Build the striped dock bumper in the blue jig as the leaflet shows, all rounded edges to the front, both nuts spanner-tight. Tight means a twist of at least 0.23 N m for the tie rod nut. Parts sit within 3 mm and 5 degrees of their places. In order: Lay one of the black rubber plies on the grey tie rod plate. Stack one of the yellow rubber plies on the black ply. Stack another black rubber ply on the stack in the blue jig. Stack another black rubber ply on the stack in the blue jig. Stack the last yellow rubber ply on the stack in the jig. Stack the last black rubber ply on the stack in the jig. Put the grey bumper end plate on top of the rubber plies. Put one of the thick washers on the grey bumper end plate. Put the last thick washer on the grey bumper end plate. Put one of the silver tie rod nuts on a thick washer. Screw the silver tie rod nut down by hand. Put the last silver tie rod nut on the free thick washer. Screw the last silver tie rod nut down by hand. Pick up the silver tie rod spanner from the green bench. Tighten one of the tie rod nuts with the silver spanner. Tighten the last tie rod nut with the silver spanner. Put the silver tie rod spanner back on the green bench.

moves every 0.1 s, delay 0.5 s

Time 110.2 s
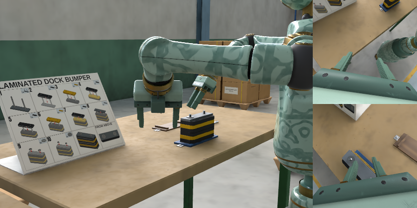C510 R531571625450585483476506597042e605511688 L500558488501582557600500499072e569517438

R511510552498509494500
R511510552499510494500
R511510552499510494500
R511510552499510494500
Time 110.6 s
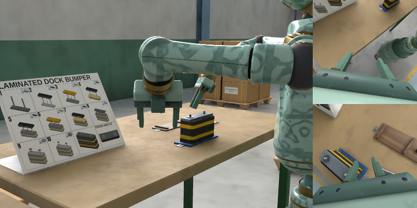C510 R535575647456589485490512599039e618512695 L500558488501582557600500499072e569516438

R511509552499509494500e505499501
R511509551499509494497
R511509552499510495500
R511510549500510495500
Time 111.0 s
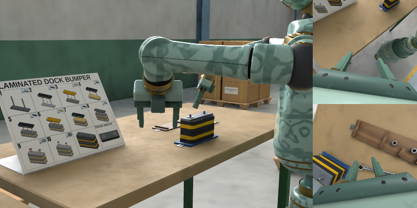C510 R539580669462592488505515599039e628514698 L500558488501582557600500499072e569516438

R509508545500509495500
R507506536500507496500
R505504524501504497500
R503502513501502498500
